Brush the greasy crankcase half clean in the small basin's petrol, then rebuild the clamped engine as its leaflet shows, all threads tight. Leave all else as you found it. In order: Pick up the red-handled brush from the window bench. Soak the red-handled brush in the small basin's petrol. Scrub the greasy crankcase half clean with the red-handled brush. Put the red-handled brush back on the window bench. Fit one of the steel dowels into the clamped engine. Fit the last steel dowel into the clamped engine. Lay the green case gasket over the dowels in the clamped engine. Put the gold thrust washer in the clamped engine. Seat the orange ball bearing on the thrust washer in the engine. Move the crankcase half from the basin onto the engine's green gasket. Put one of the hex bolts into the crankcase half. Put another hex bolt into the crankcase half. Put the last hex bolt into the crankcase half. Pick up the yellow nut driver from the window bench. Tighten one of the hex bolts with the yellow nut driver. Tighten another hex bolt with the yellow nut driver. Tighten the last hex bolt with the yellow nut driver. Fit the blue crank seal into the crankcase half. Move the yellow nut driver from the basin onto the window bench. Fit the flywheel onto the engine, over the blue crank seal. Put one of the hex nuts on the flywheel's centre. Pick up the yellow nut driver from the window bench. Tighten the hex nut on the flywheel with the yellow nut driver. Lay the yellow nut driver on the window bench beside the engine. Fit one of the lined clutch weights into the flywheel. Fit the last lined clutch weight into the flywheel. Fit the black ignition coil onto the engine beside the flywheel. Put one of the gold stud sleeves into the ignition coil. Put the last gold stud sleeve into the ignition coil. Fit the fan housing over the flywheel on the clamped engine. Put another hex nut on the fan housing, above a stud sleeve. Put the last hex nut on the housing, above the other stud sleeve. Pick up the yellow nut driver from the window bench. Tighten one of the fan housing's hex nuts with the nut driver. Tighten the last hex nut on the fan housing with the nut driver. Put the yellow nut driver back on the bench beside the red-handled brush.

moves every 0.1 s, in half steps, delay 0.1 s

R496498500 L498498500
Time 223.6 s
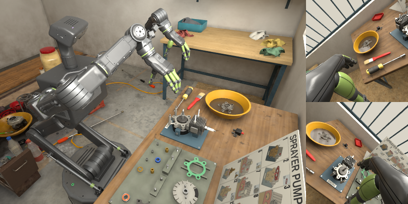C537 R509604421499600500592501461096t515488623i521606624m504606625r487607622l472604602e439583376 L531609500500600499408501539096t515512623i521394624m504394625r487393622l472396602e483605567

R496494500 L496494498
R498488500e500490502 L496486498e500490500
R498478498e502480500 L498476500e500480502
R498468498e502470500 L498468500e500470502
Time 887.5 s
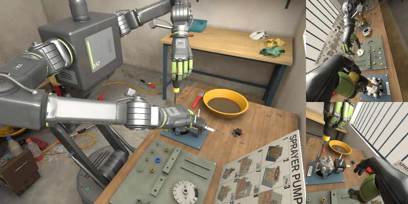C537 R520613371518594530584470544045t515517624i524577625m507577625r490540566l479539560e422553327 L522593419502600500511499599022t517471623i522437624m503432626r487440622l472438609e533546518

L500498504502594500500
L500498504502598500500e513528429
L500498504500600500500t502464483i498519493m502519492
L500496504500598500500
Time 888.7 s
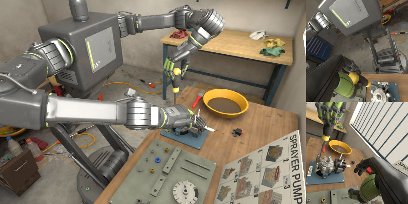C537 R519613371518594530584470544045t515517624i524577625m507577625r490540566l479539560e422553327 L523593421501600499600499503023t516472624i522437625m504432626r487440622l472438609e537558490

Lt500490498i499504499m500506498
Lt500501500i500499500m500499500r500499500l500499500
Lt500502500i500497500m500497500r500497500l500497500
Lt500504500i500495500m500495500r500495500l500495500
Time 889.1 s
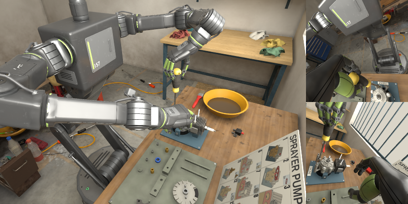C537 R519613371518594530584470544045t515517624i524577625m507577625r490540566l479539560e422553327 L523593420501600500600499503025t515474624i522436625m503432626r487439622l472438609e537558490

Lt500512499i500487500m501489499r500487500l499484500
Lt500510500m501491499l500487500
Lt500506500i499494500m500497499r500489500l501490500
Lt500501500m500501500
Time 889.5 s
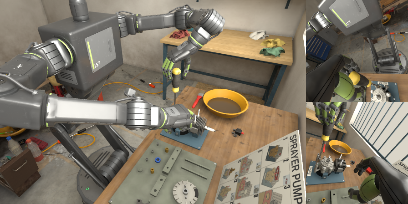C537 R519613371518594530584470544045t515517624i524577625m507577625r490540566l479539560e422553327 L523593420501600500600499503046t515483624i522424625m504421625r487428622l471424609e537558490

L500498502500496500500t500499500
L500498502500488500500
L498498504500464500500
L496498504500438500500e504492555
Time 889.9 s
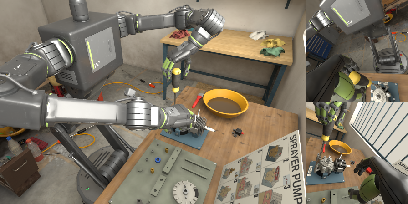C537 R519613371518594530584470544045t515517624i524577625m507577625r490540566l479539560e422553327 L523593420501600500600499507046t515484624i521423625m504422625r487422622l473420609e537558490

L496498502500418500500
L496498502500406500500
L496498500498402500500
L496498498498402500500e489470571
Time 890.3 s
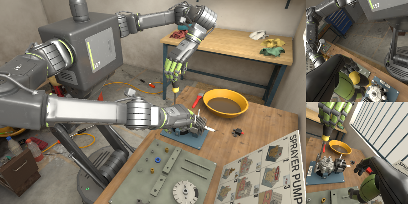C537 R519613371518594530584470544045t515517624i524577625m507577625r490540566l479539560e421553327 L522593420501600501579498561046t515484624i521423625m504422625r487422622l473420609e537556505

L496498498498408502500
L496498498498414500500e480444538
L496498500500418500500
L496496500498420500500
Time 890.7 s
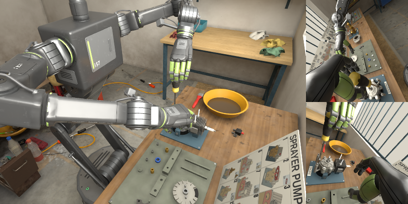C537 R520613371518594530584470544045t515517624i524577625m507577625r490540566l479539560e422553327 L522593419500600501520499598046t515484624i521423625m504422625r487422622l473420609e534547517

L498498500498420500500e479440490
L500498500500418500500
L500498500500416500500
L498498500500410500500
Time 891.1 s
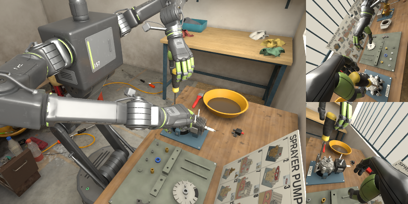C537 R519613371518594530584470544045t515517624i524577625m507577625r490540566l479539560e422553327 L522592419500600500460500592046t515484624i521423625m504422625r487422622l473420609e529534516

L500498500502404500500
L500498500502402500500e473452407
L500498500500402498500
L500498502500400498500
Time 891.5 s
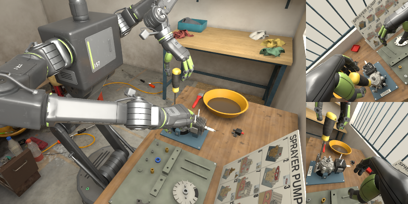C537 R520613371518594530584470544045t515517624i524577625m507577625r490540566l479539560e422553327 L522592418500600499410500544046t515484624i521423625m504422625r487422622l473420609e525524500

L500498502502400500500e471484409
L500498504502400500500
L500498504502402500500e466492422
L500500504500402502500
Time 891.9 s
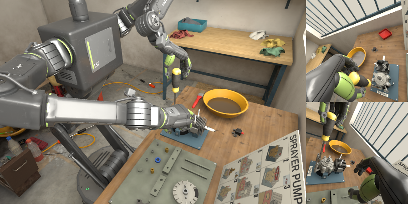C537 R519613371518594530584470544045t515517624i524577625m507577625r490540566l479539560e422553327 L523592418501600499405501470046t515484624i521423625m504422625r487422622l473420609e519520481

L500498504500402500500
L500498504502412500500e485514452
L500498504500430500500
L500498504500456500500
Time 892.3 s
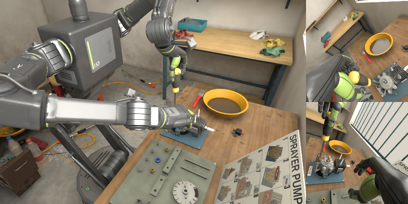C537 R519613371518594530584470544045t515517624i524577625m507577625r490540566l479539560e422553327 L523593418501600500449500414046t515484624i521423625m504422625r487422622l473420609e514521468

L498498504500482500500
L498498504
hold
Lm500501500r500502500
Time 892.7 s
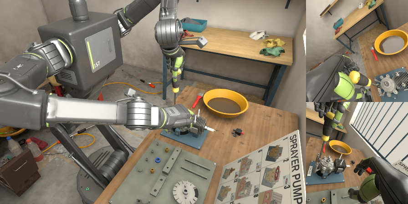C537 R520613371518594530584470544045t515517624i524577625m507577625r490540566l479539560e422553327 L523592418501600500467500405046t515484624i521423625m504422625r487422622l473420609e513522466

Lt500495500i500504500m500505500r500505500l500504500
Lr500505500
L502498504500522500500i500504500m500505500r500506500l500504500
L500498504500554500500t500497500i500503500m500505500r500506500l500504500
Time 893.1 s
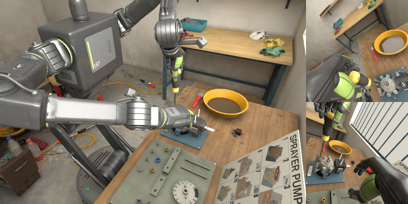C537 R519613371518594530584470544045t515517624i524577625m507577625r490540566l479539560e422553327 L523592418501600500467500406039t515480624i521426625m504426625r487426622l473423609e513522466

L498498504500578502500t499497500i500504500m500505500r500506500l500504500
L498498504500592502500m500505500r500506500l500504500
L498498504500598500500t500497500i500503500m500505500r500506500l500505500
L498498504500598500500t500501500i500503500m500499500r500506500l500505500e518490564
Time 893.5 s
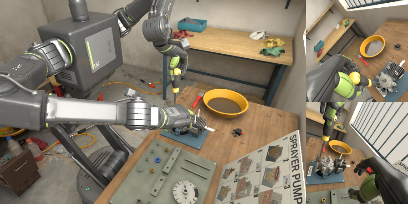C537 R519613371518594530584470544045t515517624i524577625m507577625r490540566l479539560e422553327 L523592418500600500423500436031t515477624i521431625m504432625r487434622l472428609e515520473

L498500504500598500500i500503501r500506500l500505500
L496500504500598500500i500503500r500506500l500505500
L496500504500598502500i500502500r500506500l500506500e531518590
L498498504500600502500t501483497i500508498m500505499r500496500l500501500
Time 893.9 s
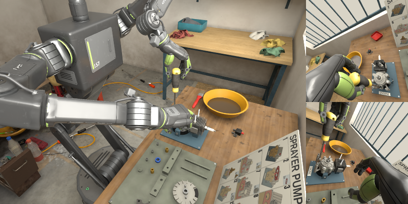C537 R519613371518594530584470544045t515517624i524577625m507577625r490540566l479539560e422553327 L523592418501600501400501507031t515478624i521434626m504431625r487442622l472435609e521520489

L497498506500600500500t503467490i500515495m500510497
L497498506500598502500t504460483i499520492m500513496e527550589
L497498506498592502500t503465484m501515495
L500498504498584502500t503464483i499521491m502519493r500503500l500503500
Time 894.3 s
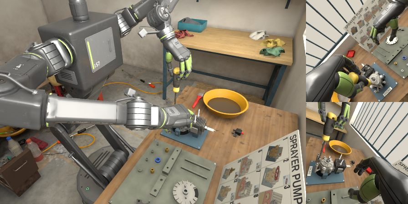C537 R520613371518594530584470544045t515517624i524577625m507577625r490540566l479539560e422553327 L522592419501600501433500574021t517470623i521438624m503431626r487438622l472436609e527528509

L500498504500580502500
L500498504500580502500
L500498504500580502500t502465483i498521492e527580507
L500498504500584500500e534602485
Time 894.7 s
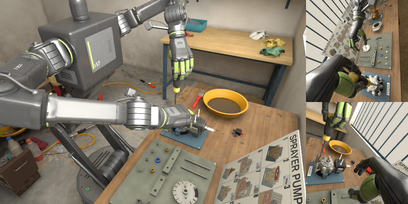C537 R520613371518594530584470544045t515517624i524577625m507577625r490540566l479539560e422553327 L522592419502600501482500598020t517470623i522438624m504431626r487440622l472438609e531539519

L499498506500592500500
L499498506500600500500
L500498504500602500500
L500498502502600500500
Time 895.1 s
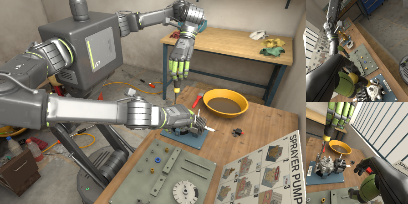C537 R520613371518594530584470544045t515517624i524577625m507577625r490540566l479539560e422553327 L522593420501600500556499583021t516470624i519438625m504431626r487441622l472439609e537557513

L500498502502600498500
L502496502500590498500e496494417
L502496502502572498500
L500496504502546498500
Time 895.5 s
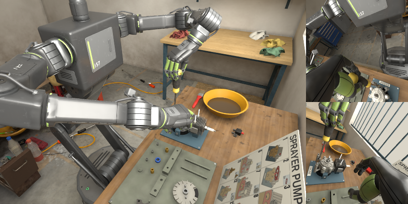C537 R520613371518594530584470544045t515517624i524577625m507577625r490540566l479539560e422553327 L523593420500600499597500524021t516470623i519438625m504431626r487441622l472439609e537560495

L498498504500520498500
Lt500471488i501517494m500517494
Lt499475490i501515494m500516494
Li501514495
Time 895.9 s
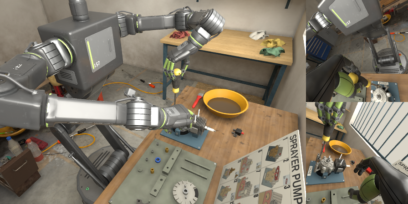C537 R519613371518594530584470544045t515517624i524577625m507577625r490540566l479539560e422553327 L523593420501600499600499503021t516470624i520438625m504431626r487441622l472439609e537560489

Lm502516494
Lt500476491i499512495
Lt500488497i499505498m501508498
L500496504500500500500t501500500i499499500m499500500
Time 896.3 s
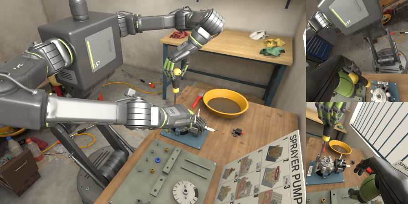C537 R519613371518594530584470544045t515517624i524577625m507577625r490540566l479539560e422553327 L523593420501600500600499503020t516471624i522440624m503431626r487441622l472439609e537560489

Lt500502500i500497500m499498500r500497500l500497500
Lt500503499i500495500m500496499r500495500l500495500
Lt500511499i500487500m500489499r500485500l500484500
Lt499511500i500486500m501489499r501488500l500485500
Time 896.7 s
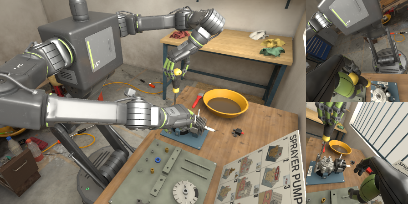C537 R519613371518594530584470544045t515517624i524577625m507577625r490540566l479539560e422553327 L523592420501600500600499503026t516474624i522436624m503428626r487438622l472436609e537560489

Li500490501m501497500r501489499l500489499
Lt500502501r500494499
L498500502500496500500t500500501
L498500502500490500500i499500500e499492506
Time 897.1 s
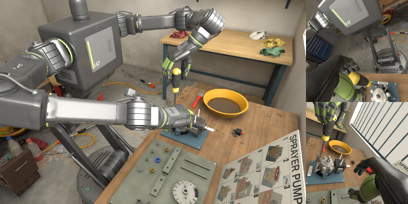C537 R519613371518594530584470544045t515517624i524577625m507577625r490540566l479539560e422553327 L523592420501600500600499503048t515484624i522422625m504421625r488423621l472421609e537560489

L498498504500470500500m500501500
L498498504500442500500
L498498502500422500500
L498500502500410500500e500488578
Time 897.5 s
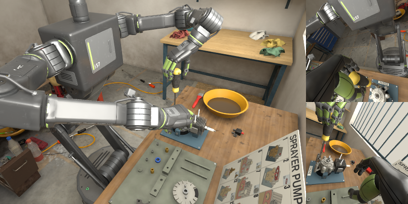C537 R519613371518594530584470544045t515517624i524577625m507577625r490540566l479539560e421554327 L523592420501600500596499528046t515484625i521422625m504423625r487422621l472420609e537559496

L496498500498402500500
L494498499498402500500
L494500497498406502500
L496498498498410500500e482448542
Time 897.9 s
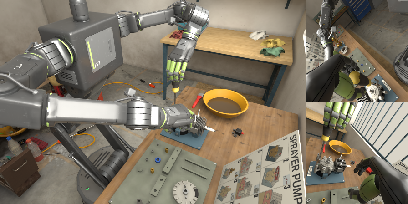C537 R520613371518594530584470544045t515517624i524577625m507577625r490540566l479539560e422553327 L522593420501600501554499584046t515484625i521422625m504423625r487422621l472420609e536555512

L496498498498414500500
L496498500498416500500
L498498500500418500500e483444490
L498498500500416500500
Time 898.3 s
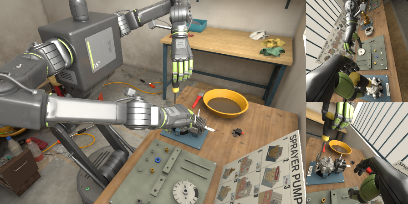C537 R519613371518594530584470544045t515517624i524577625m507577625r490540566l479539560e422553327 L522593419500600500490500600046t515484625i521422625m504423625r487422621l472420609e532544519

L498498500500414500500
L500498500500410500500
L500498500500406500500e482450420
L502498500502402500500
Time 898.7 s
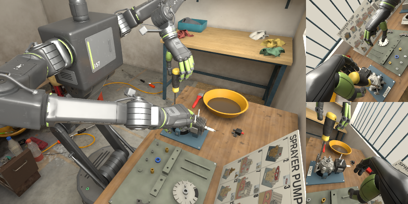C537 R519613371518594530584470544045t515517624i524577625m507577625r490540566l479539560e422553327 L522593418500600500432500573046t515484625i521422625m504423625r487422621l472420609e529533510

L502498500502400500500
L500498502502400498500e470470402
L500498504502400498500
L500498504502400500500e464482416
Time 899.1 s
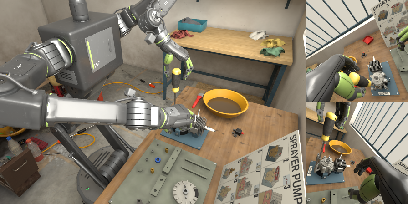C537 R520613371518594530584470544045t515517624i524577625m507577625r490540566l479539560e422553327 L523592418500600499400500507046t515484625i521422625m504423625r487422621l472420609e524524490

L500500504500402502500
L500498504500402500500
L500498504502402500500e468498436
L500498504502412500500
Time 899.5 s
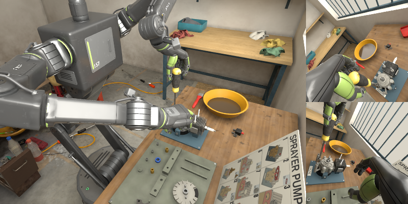C537 R519613371518594530584470544045t515517624i524577625m507577625r490540566l479539560e422553327 L523592418501600499423500437046t515484625i521422625m504423625r487422621l472420609e518523474

L498496504500430500500e485506466
L498500504500456500500
L500498504500482500500
hold
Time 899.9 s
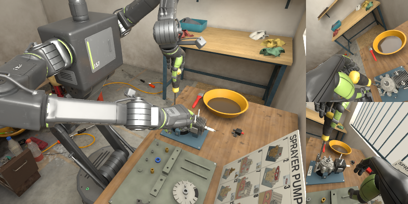C537 R519613371518594530584470544045t515517624i524577625m507577625r490540566l479539560e422553327 L523592418501600500466500406046t515484625i521422625m504423625r487422621l472420609e514522466

hold
Lt500498500i500501500m500501500r500501500l501503500
Lt500495500i500505500m500505500r500505500l501507500
Lt500495500
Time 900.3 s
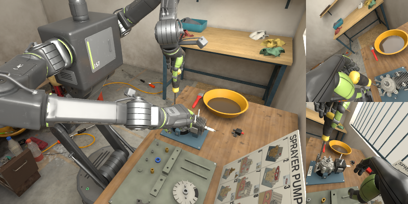C537 R519613371518594530584470544045t515517624i524577625m507577625r490540566l479539560e422553327 L523592418500600500467500406045t515483625i521423625m504423625r487423621l472422609e514523466

Lt500495500i500505500m500505500r500505500l500506500
Lt500495500i500505500m500505500r500505500l500505500
Lt500495500i500505500m500505500r500504500l500505500
Lt500495500i500505500m500505500r500504500l500505500
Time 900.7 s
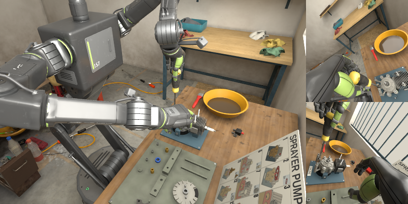C537 R519613371518594530584470544045t515517624i524577625m507577625r490540566l479539560e422553327 L523593418500600500467500406031t515476625i521430625m504431625r487430621l473430609e514523466

Lt500500499i500501500m500505500r500504500l500505500
Lt500497499i500502499m500501499r500507500
Lt501479494i500510497m501504498
Lt503465488i500517495m501507497r500503500
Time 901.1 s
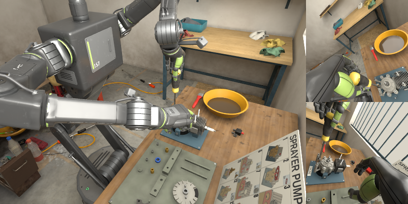C537 R519613371518594530584470544045t515517624i524577625m507577625r490540566l479539560e422553327 L523593418500600500467500406028t515476624i521432625m504433625r487436621l473436609e514523466

Lt503469489
Lt503472490i499517495m500510497
L498498504500516500500i498518495m500511496
L500498504500544500500
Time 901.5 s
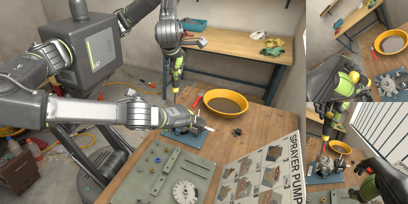C537 R519613371518594530584470544045t515517624i524577625m507577625r490540566l479539560e422553327 L523593418501600500466500406024t515471624i522432625m504432625r487438621l473436609e514523466

L500498504498572500500t503472489i499519494m501512496r500502500l500502500
L498498504498594500500t503470488i499520494m501513496
L498498504500604500500t504466485i499522492m501514495e512482558
L498500504502606502500t504462482i498524491m501515494
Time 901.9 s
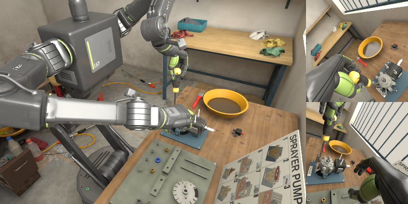C537 R519613371518594530584470544045t515517624i524577625m507577625r490540566l479539560e422553327 L523593418501600500425500434024t515471624i522433626m504432625r487439621l473438609e515520473

L498500504500608502500t505461481i498525491
L498500504500608502500e533510592
L497500506500606500500m501516494
L495500506500606500500e534536602
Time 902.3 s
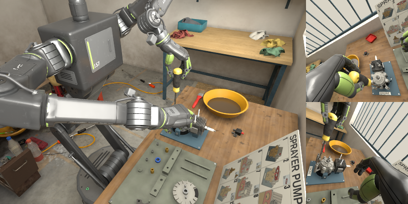C537 R519613371518594530584470544045t515517624i524577625m507577625r490540566l479539560e422553327 L523592418501600501402500521023t516470624i521433626m503432625r487440621l473438609e521519491

L497500506500604502500
L497500506500598502500e527552587
L499500506500592502500
L500500504500586502500t503462482
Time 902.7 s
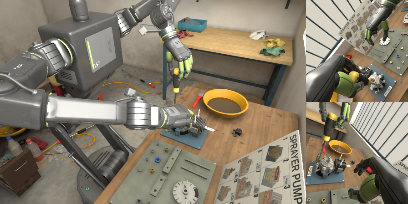C537 R519613371518594530584470544045t515517624i524577625m507577625r490540566l479539560e422553327 L522592419502600501445500583023t517470624i521432626m503433625r487440621l473438609e527529511

L500500502500580502500
L500500502500580502500e527576515
L502498504500582502500e532600497
L502498504502584502500e533608475
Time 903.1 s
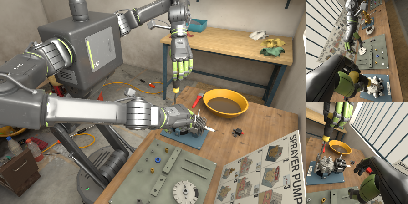C537 R519613371518594530584470544045t515517624i524577625m507577625r490540566l479539560e422553327 L522592419502600500497500600023t516470624i521433626m503433626r487440621l473438609e532542519

L502500504502594502500
L500500504502604500500
L498498504500608500500
L500498504500606500500
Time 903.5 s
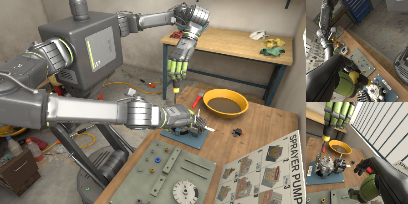C537 R520613371518594530584470544045t515517624i524577625m507577625r490540566l479539560e422553327 L523592420501600500570499571023t516470624i521433626m503433626r487440621l473438609e537559510

L500498502502592500500t502462482m502516493e499500415
L500498502502570498500
L500498502500538498500
L498498504500512498500t502465484i499524491
